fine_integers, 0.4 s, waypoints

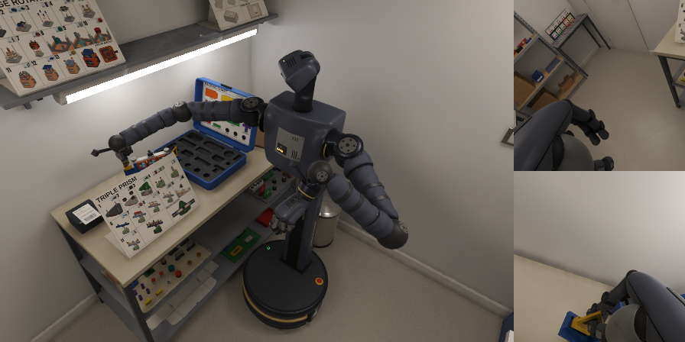R 450 -716 197, -13 0 -99, -43 -90 6, 0, tips 15 38 124, 24 51 126, 6 54 125, -10 43 56, -22 42 50. L 437 201 389, 0 0 -100, -94 34 1, 21, tips 15 -29 125, 24 -65 125, 7 -65 125, -10 -41 66, -21 -39 60. Base. Camera 1040 549 1192, -61 -47 -64, -62 78 2
45048,-71636,19683,30267,-6877,-1999,0,1516,3849,12408,2389,5144,12595,623,5396,12505,-997,4309,5593,-2169,4157,5049,43724,20097,38913,18007,-25707,-65,2144,1475,-2889,12466,2393,-6519,12546,676,-6548,12500,-978,-4071,6572,-2106,-3931,5953,0,0,0

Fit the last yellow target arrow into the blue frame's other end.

45123,-71670,18709,30099,-7588,-1698,0,1831,5518,11744,2338,4957,12468,609,4783,12241,-1009,4333,5576,-2106,4080,5102,43724,20125,38914,18012,-25715,-55,2154,1461,-2843,12488,2406,-6562,12583,677,-6534,12493,-980,-4071,6573,-2169,-3939,5898,-8,0,0
